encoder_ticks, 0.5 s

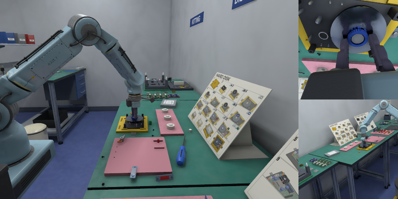R joints 68 44 18 97 -32 49 -162, 366 -451 869, 0 -1 -100, 94 33 -1, 34. Torso joints 502. Base. Camera -508 -496 1219, 96 -3 -29, -3 -100 0
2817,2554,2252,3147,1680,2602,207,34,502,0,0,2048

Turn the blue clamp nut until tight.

2806,2557,2237,3150,1694,2599,284,0,502,0,0,2048
